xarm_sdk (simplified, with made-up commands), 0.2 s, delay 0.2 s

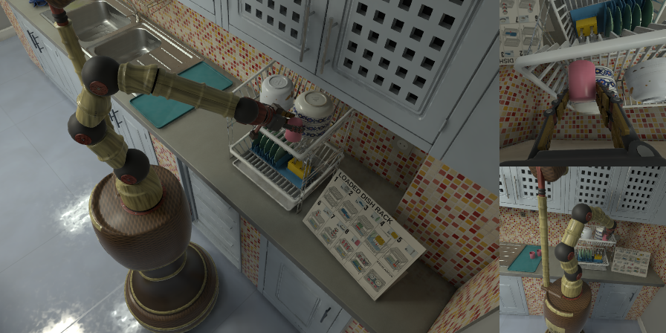R 631 -65 447, 74 21 -64, -27 96 -1, 56. Base. Camera 171 -920 1424, 20 58 -79, 95 -32 0
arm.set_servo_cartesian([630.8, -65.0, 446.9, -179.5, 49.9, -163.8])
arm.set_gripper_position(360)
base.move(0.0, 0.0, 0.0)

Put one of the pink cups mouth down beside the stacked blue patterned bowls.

arm.set_servo_cartesian([630.1, -64.7, 428.3, -179.4, 49.9, -163.7])
arm.set_gripper_position(295)
